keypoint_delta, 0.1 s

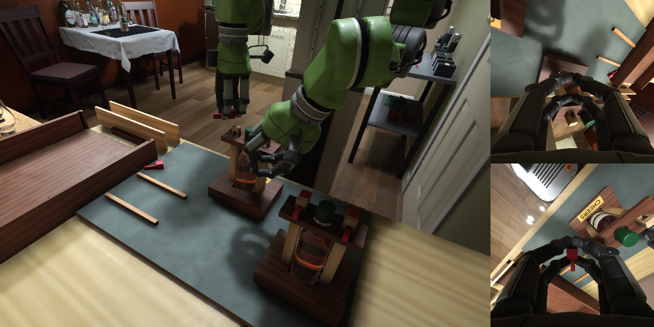R -18 260 560, 0 100 -5, 33 -5 -94, 0, tips 19 -7 146, 18 5 146, -18 10 146, -18 -10 146. L 47 294 407, -37 89 28, -91 -41 9, 0, tips 18 7 146, 18 -6 146, -18 -6 146, -18 7 146. Base. Camera 1281, 4 59 81, 100 -6 0

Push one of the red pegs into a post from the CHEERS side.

R540490496500501505507501507t500502499i500497499m500495498r500505498 L500500500t500498499i500504498m500503499r500497499 B500500500
